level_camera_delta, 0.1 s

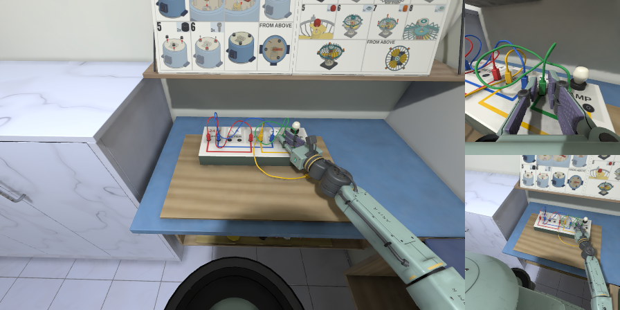R 200 453 532, -38 11 92, 92 -3 38, 20. Base. Camera 1347, 0 72 70, 100 0 0

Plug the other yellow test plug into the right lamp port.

R505495487499498498500 B500500500
